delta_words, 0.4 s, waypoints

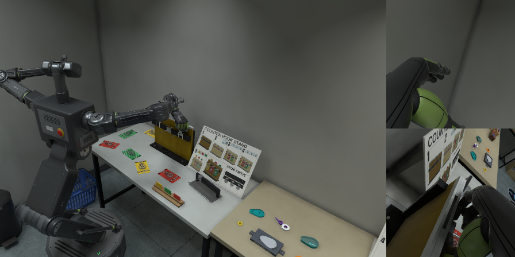R -32 839 1510, -3 100 -5, 77 -1 -64, 12, tips 17 28 107, 18 64 108, 6 45 63, -10 43 56, -22 42 51. L -778 556 1825, 56 51 65, 56 35 -75, 96, tips 15 12 123, 21 -106 124, 4 -106 125, -13 -107 122, -28 -104 102. Base. Camera 1829, 2 47 88, 100 -5 0

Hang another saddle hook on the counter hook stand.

R right 1 down 10 away 1 tipaway 0 close 12t500506497i501494498m500500500r500500500l501499501 L right 0 B500500500
